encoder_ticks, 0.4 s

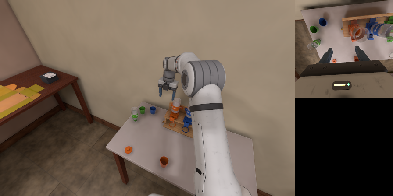R joints -15 42 73 0 65 32, 682 169 306, -1 -1 -100, -28 -96 1, 74. Torso joints 576. Base. Camera 7 166 856, 75 14 -65, 19 -98 0
1874,2531,2881,2045,2790,2407,74,576,0,0,2048

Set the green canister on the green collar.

1785,2619,2768,2047,2811,2495,74,576,0,0,2048
